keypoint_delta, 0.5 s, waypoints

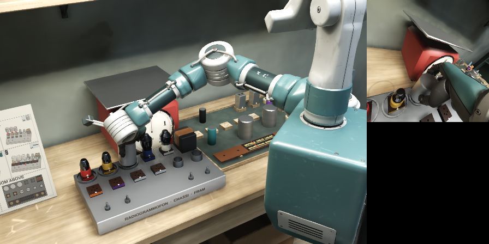R -201 656 1019, -15 95 26, 22 -23 95, 53, tips 17 13 124, 24 82 126, 6 81 125, -10 43 56, -22 42 51. Base. Camera 779, -1 49 87, 100 3 0

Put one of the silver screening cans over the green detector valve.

R499493499504497514497504486t499512498i498492499m500492499r500500500l500500500 B500500500
